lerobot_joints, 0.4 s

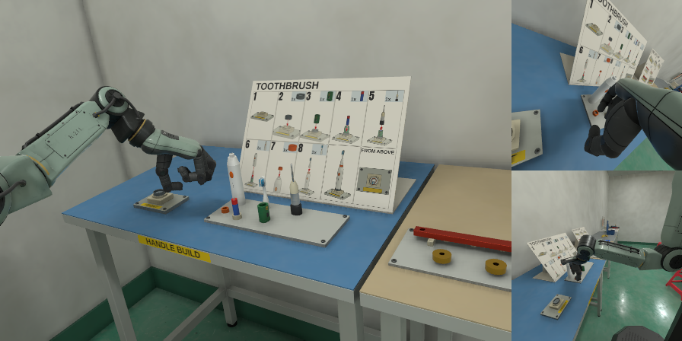R joints -28 -6 111 -33 -81 57, 503 111 77, 6 -1 -100, 87 -50 6, 20, tips 22 29 128, 23 83 131, 8 53 90, -13 49 79. Torso joints 745. Camera 48 -705 445, 59 73 -35, 74 -66 -13
{"j1.pos": -28.3, "j2.pos": -6.2, "j3.pos": 110.6, "j4.pos": -33.3, "j5.pos": -81.2, "j6.pos": 56.7, "grip.pos": 17, "thumb_x.pos": 22.0, "thumb_y.pos": 29.3, "thumb_z.pos": 128.4, "index_x.pos": 22.7, "index_y.pos": 83.3, "index_z.pos": 130.6, "middle_x.pos": 8.1, "middle_y.pos": 52.6, "middle_z.pos": 89.8, "ring_x.pos": -13.5, "ring_y.pos": 48.6, "ring_z.pos": 79.4, "t1.pos": 744.7}

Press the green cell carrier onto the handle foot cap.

{"j1.pos": -20.6, "j2.pos": 1.1, "j3.pos": 102.5, "j4.pos": -39.1, "j5.pos": -92.4, "j6.pos": 71.6, "grip.pos": 18, "thumb_x.pos": 22.0, "thumb_y.pos": 29.1, "thumb_z.pos": 128.4, "index_x.pos": 22.8, "index_y.pos": 82.5, "index_z.pos": 130.7, "middle_x.pos": 8.1, "middle_y.pos": 51.8, "middle_z.pos": 89.6, "ring_x.pos": -13.5, "ring_y.pos": 48.6, "ring_z.pos": 79.5, "t1.pos": 744.7}
